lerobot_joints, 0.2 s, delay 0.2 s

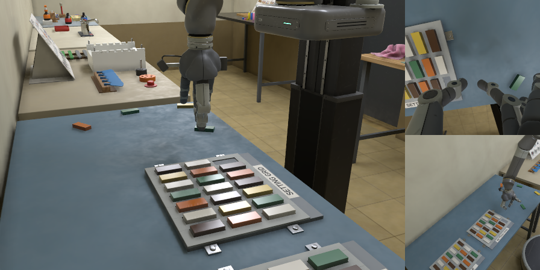R joints -19 38 0 124 -7 21 125, 464 139 96, 0 0 -100, -35 -94 0, 21, tips 0 -23 176, 30 125 157, 0 21 178, -30 117 163. Torso joints 917. Base. Camera 900 965 419, -44 -82 -37, -88 47 0
{"j1.pos": -18.7, "j2.pos": 37.7, "j3.pos": 0.4, "j4.pos": 124.3, "j5.pos": -6.5, "j6.pos": 20.8, "j7.pos": 125.5, "grip.pos": 14, "thumb_x.pos": 0.0, "thumb_y.pos": -23.5, "thumb_z.pos": 175.7, "index_x.pos": 30.3, "index_y.pos": 125.0, "index_z.pos": 156.6, "middle_x.pos": 0.0, "middle_y.pos": 21.0, "middle_z.pos": 177.9, "ring_x.pos": -30.3, "ring_y.pos": 117.3, "ring_z.pos": 163.3, "t1.pos": 916.7, "forward.pos": 0.0, "left.pos": 0.0, "turn_left.pos": 0.0}

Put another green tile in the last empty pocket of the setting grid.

{"j1.pos": -11.7, "j2.pos": 35.0, "j3.pos": -1.2, "j4.pos": 134.5, "j5.pos": -2.1, "j6.pos": 13.0, "j7.pos": 125.3, "grip.pos": 14, "thumb_x.pos": 0.0, "thumb_y.pos": -23.2, "thumb_z.pos": 175.8, "index_x.pos": 30.3, "index_y.pos": 124.6, "index_z.pos": 156.8, "middle_x.pos": 0.0, "middle_y.pos": 20.7, "middle_z.pos": 177.8, "ring_x.pos": -30.3, "ring_y.pos": 125.2, "ring_z.pos": 156.6, "t1.pos": 916.7, "forward.pos": 0.1, "left.pos": 0.0, "turn_left.pos": 0.0}
